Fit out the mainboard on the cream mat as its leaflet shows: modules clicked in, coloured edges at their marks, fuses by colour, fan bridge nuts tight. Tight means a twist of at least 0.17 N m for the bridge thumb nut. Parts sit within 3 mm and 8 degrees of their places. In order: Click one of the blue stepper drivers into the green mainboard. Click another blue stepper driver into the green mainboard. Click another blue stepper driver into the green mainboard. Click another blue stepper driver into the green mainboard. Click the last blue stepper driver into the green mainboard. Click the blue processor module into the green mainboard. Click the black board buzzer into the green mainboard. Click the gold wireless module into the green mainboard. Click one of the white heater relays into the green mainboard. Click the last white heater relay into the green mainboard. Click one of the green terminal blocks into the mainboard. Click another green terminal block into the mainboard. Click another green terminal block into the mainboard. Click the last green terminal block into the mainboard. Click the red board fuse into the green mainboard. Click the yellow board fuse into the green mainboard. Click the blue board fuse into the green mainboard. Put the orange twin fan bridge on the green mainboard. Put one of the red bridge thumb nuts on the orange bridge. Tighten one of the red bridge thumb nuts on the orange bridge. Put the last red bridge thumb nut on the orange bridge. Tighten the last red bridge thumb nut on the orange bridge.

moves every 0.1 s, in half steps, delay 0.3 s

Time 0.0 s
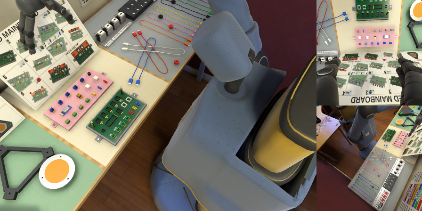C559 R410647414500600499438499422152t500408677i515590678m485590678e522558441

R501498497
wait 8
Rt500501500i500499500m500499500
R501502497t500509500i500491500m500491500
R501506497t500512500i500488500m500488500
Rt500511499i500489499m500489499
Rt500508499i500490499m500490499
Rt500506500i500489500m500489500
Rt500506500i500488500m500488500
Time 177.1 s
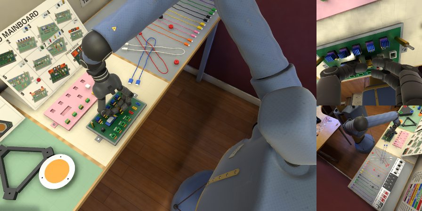C559 R467711373527594479577492564007t500485659i515515660m485514660e543592435

Rt500504498i500497498m500500499
Rt500507497i500494497m500498498
Rt500508495i500493496m500495497
Ri500492496m500496498
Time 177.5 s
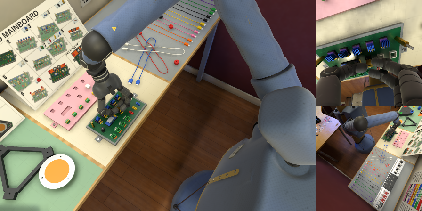C559 R467711373527594479577492564004t500484659i515513660m485509660e543592435

hold
Rt500507496i500491496
R501496497502500503500
R501494497504500507500
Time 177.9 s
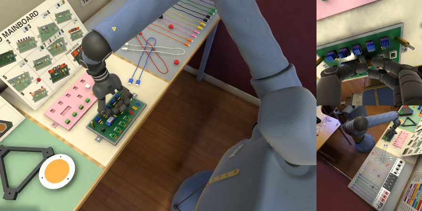C559 R467711373527594479577492564002t500486659i515514661m485506657e543592435

R502494496510500515500
R504494495515500524500i500489494m500499500
R504492495518498529500
R504494495516498530500
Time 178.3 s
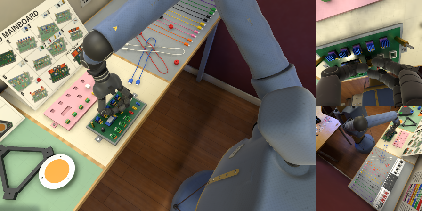C559 R467711373525595480577493564001t500486658i515515662m485506657e544591435

R504496495513500525500
R502496496508500516500
R501498497505500508500
hold
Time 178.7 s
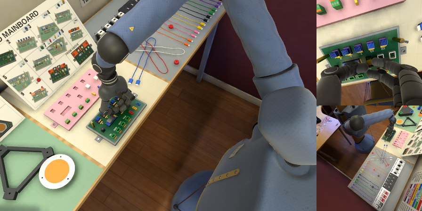C559 R467710373506599492577500564001t500486658i515515662m485505657e551587437

R501498497500500500500
hold
hold
R501500497506502494500
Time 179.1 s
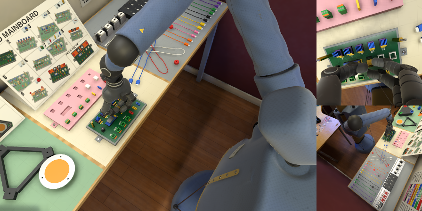C559 R467710373498600496577504564001t500486658i515515662m485505657e553586437

R501500497510504489500
R498502497e476488470
Re493496488
R502500499
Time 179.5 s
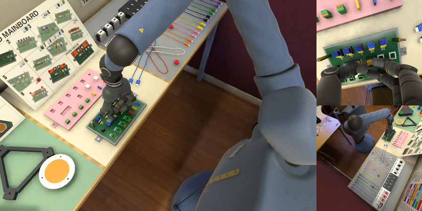C559 R467710373500600497577502563001t500486658i515515662m485505657e552585436

hold
R501502497
R501504497
hold
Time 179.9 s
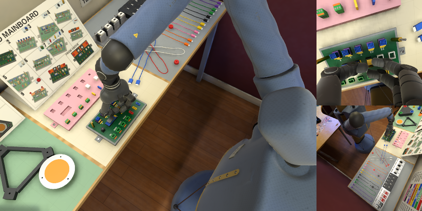C559 R467711373503600500578498562001t500486658i515515661m485505657e549584432

R501504497t500506498
hold
hold
R502500499
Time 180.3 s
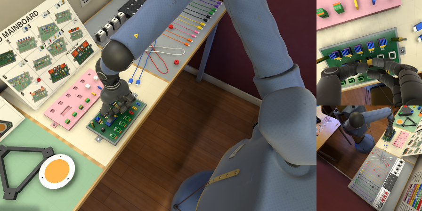C559 R467711373503600500578498562001t500486658i515515661m485505657e549584432

R500496500502496499500
R500496500502492499500
R500498500501488502500
R502498499502488503500
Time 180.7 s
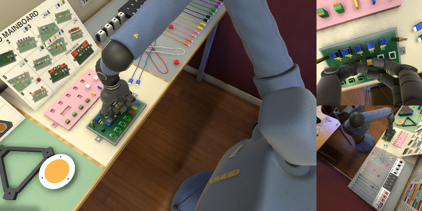C559 R467711373503600500578498563001t500486659i515514661m485505657e549584432

R502500499503494505500
R501502497504502507500
R501502497506508506500
R502504496505506504500
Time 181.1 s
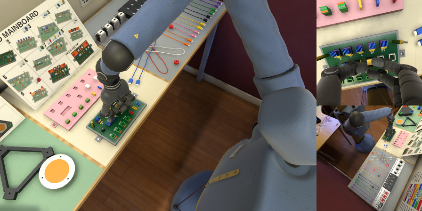C559 R467711373502600501573498568001t500486659i515514661m485505657e550583431

R502504496503500505500
hold
hold
R501500497
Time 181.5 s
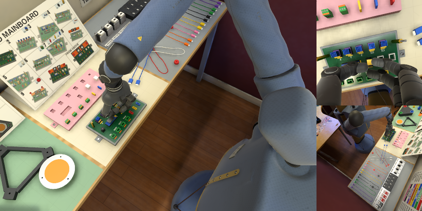C559 R467711373498600505575498566001t500486659i515514661m485505657e550582431

R501496497500500500500
R502494499502496503500
R502494499504492507500
R503496498505490508500
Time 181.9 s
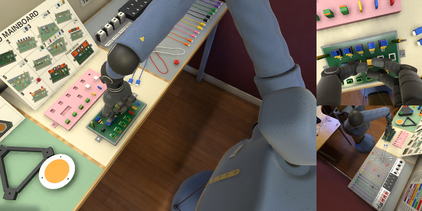C559 R467711373497600505574499567001t500486659i515514661m485505657e551582431

R502496496505490508500
R501496497504494507500
hold
hold
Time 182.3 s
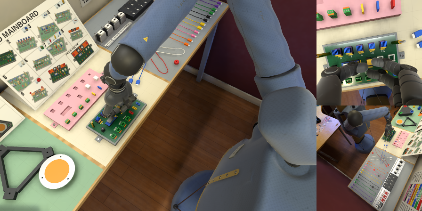C559 R467711373492599507571500570001t500486660i515514661m485505657e552581431

R499500498500498500500
R499502498501498502500
hold
R501500497501500502500
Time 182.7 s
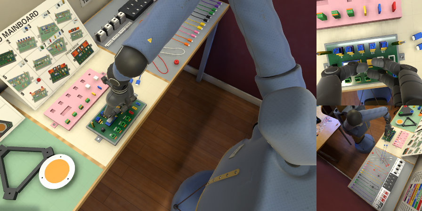C559 R467711373489599509569501572001t500486660i515514661m485505657e553580431

R501502497
hold
R502502499
R501504497
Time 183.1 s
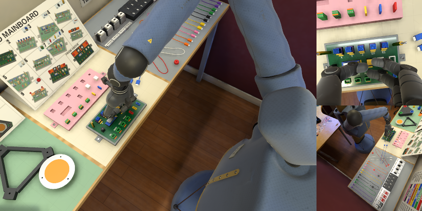C559 R467711373488599509568502573001t500486660i515514661m485505657e553580431

hold
R501504497
hold
hold
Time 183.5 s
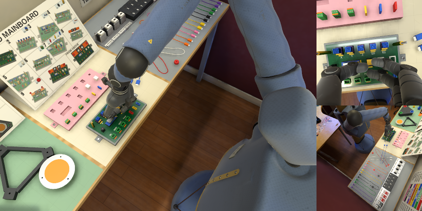C559 R467712373488599509568502573001t500486659i515514661m485505657e553581431

R502504499t500508496i500488493m500499500
R503506498t500509495i500487492m500498499
R502508496
R502512499i500487493
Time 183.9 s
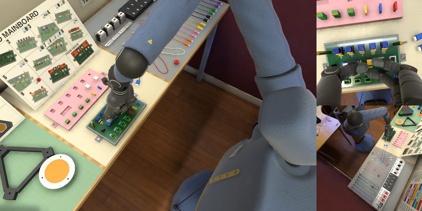C559 R467712373488599509569502573001t500486659i515514661m485505657e552581431

R502514499
R502518499e492506503
R502516499
R502518499
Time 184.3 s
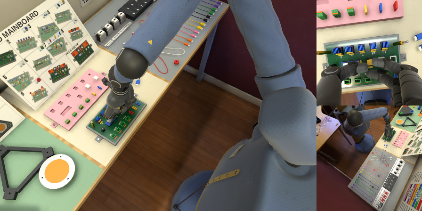C559 R467712373488599509568502573000t500486659i515515660m485503656e552581431

Rt500510495i500488496
hold
hold
R504516500495500503500t500511495i500487495m500499500
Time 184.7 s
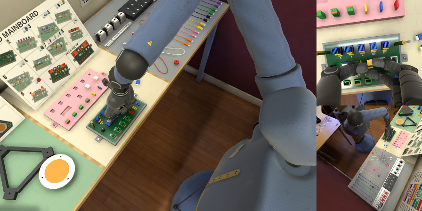C559 R467713373487599509569502573000t500486658i515515660m485503656e552581431

R506516499490500506500t500511494m500498499
R506516499485498507500
R506518499487498506500
R505520497490500504500
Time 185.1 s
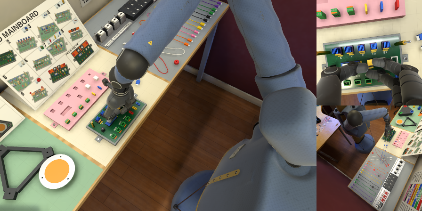C559 R467713373486599508569504573000t500487658i515516660m485503656e553581433

R505524497
hold
hold
hold
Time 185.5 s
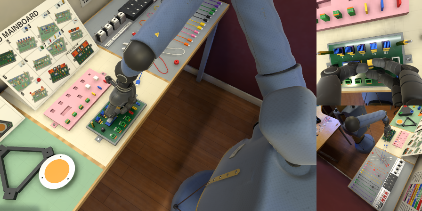C559 R467714373481598500568514572000t500487657i515516660m485502656e558586441

R503524498t500510496m500501500
Rt500509497i500487497m500501501
R503526498i500488497
R503524498t500509496m500501501
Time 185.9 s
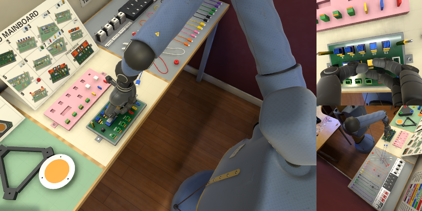C559 R467714373480598499568514572000t500487657i515516660m485502656e558586441

R503526498
Ri500489498
Rt500509497
hold
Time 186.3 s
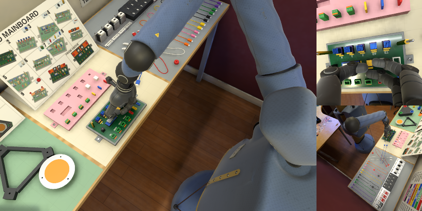C559 R467715373480598500568514572001t500486657i515515658m485503656e558587441

hold
R502510496
R502496496t500507498i500492499m500501500
R502496496t500502499i500497499m500501500
R503498498t500499499i500500499
Rt500497499i500502498m500502500
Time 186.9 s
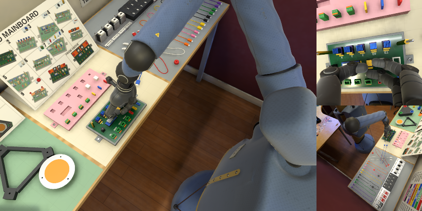C559 R467714373480598500568514572001t500486658i515515659m485503657e558587441

Rt500496499i500504499m500503500
R501498497m500503500
Ri500501501m500505501
Ri500498501m500509502
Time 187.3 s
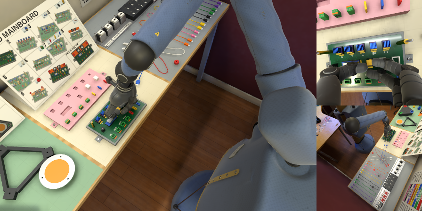C559 R467714373481598499568514572003t500484658i515515659m485504657e558586441

R501496497t500500501i500499501m500509503
R501486497m500507502
R500474500500502500500t500500501e513486494
R493458507502514499500
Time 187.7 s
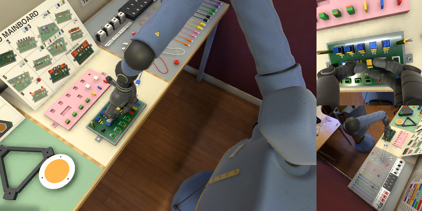C559 R467714373481598499568514572010t500481657i515518659m485510658e558586441

R483450518502530496500t500499500m500502500
R470454535500556493500
R459460552499578491500i500501500
R451470561498592489500e464502476
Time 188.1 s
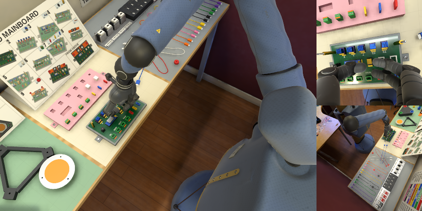C559 R467709374481598500571513569013t500481659i515517660m485517660e560583440

R449480565498600489500e456510478
R448488568496602490500e453524489
R448494568495602492500e453534501
R449500570494602494500e462522493
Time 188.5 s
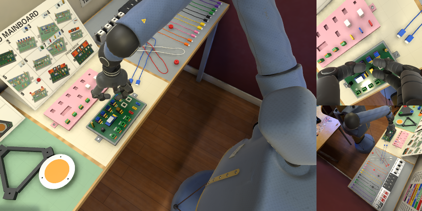C559 R459701384490599506597508525015t500480658i515518660m485518659e556582435

R451506568493600497500e471524499
R451512566490598499500e475544520
R453520565491594501500
R461528555492580503500
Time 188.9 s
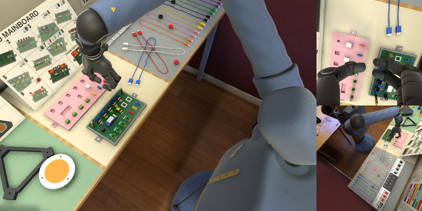C559 R448700399502600504587500451015t500480658i515518660m485518659e548586434

R471532540495560503500
R486532523498536504500
R493526507501516502500
R499514498501504502500
